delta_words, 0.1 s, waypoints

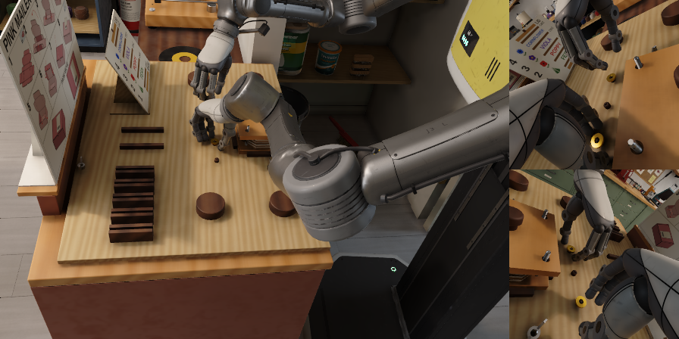R -29 673 974, -2 100 -4, -45 -4 -89, 31, tips 15 27 134, 25 74 135, 7 74 136, -11 75 131. L -15 704 829, -3 100 3, 68 4 -73, 30, tips 15 -28 134, 25 -74 135, 7 -74 135, -11 -75 131. Base. Camera 735, 8 69 72, 99 -11 0

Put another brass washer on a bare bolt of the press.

R right 0 tipnear 1 close 1t500501500i500500500m500500500r500500500 L down 1 ccw 1 close 7t501496500i500505500m500505500r500505500 B500500500
